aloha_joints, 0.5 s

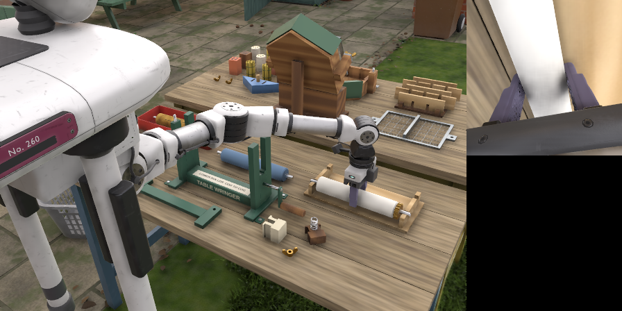R joints 0 82 96 57 93 80 36, 816 -315 818, 0 -1 -100, 100 -7 0, 47. Torso joints 677. Base. Camera -217 -623 1636, 69 49 -53, 55 -83 -6
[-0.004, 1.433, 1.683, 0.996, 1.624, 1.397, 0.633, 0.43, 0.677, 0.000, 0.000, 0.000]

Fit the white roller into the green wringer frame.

[-0.073, 1.501, 1.656, 1.104, 1.593, 1.458, 0.602, 0.34, 0.677, 0.000, 0.000, 0.000]
